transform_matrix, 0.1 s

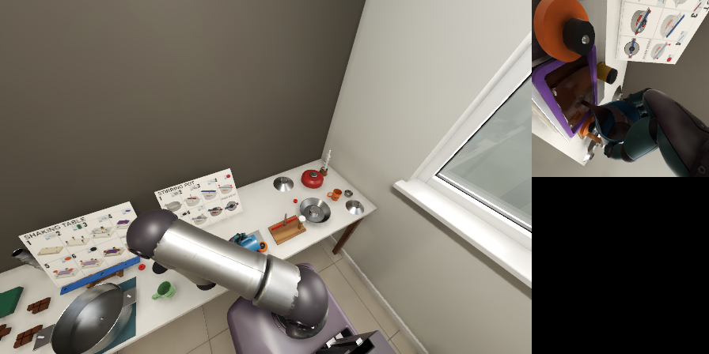R 370 36 164, -11 -89 -45, 99 -4 -15, 68, tips 16 10 125, 21 94 127, 5 91 126, -13 88 122, -28 91 108. Base. Camera 15 119 989, 63 -32 -71, -46 -89 0
matrix: -0.114 0.988 -0.106 0.370 0.459 -0.042 -0.888 0.036 -0.881 -0.150 -0.448 0.164; gripper: 0.068; thumb: 0.016 0.010 0.125; index: 0.021 0.094 0.127; middle: 0.005 0.091 0.126; ring: -0.013 0.088 0.122; little: -0.028 0.091 0.108
base: 0.000 0.000 0.000

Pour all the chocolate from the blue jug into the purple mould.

matrix: -0.117 0.987 -0.107 0.370 0.352 -0.060 -0.934 0.041 -0.929 -0.147 -0.341 0.165; gripper: 0.053; thumb: 0.016 0.041 0.120; index: 0.021 0.088 0.128; middle: 0.004 0.074 0.124; ring: -0.013 0.087 0.122
